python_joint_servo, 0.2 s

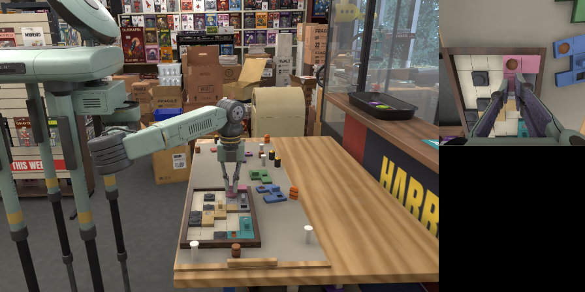R joints 84 98 -77 120 -76 97 -52, 601 -163 65, 0 0 -100, 100 -1 0, 11. Torso joints 618. Base. Camera 565 -1132 550, 0 94 -34, 100 -1 -2
arm.servo_j([1.472, 1.719, -1.340, 2.086, -1.331, 1.695, -0.912])
arm.gripper.move(0.011)
torso.move(0.618)
base.move(0.000, 0.000, 0.000)

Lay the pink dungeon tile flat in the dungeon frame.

arm.servo_j([1.473, 1.712, -1.349, 2.091, -1.342, 1.688, -0.911])
arm.gripper.move(0.000)
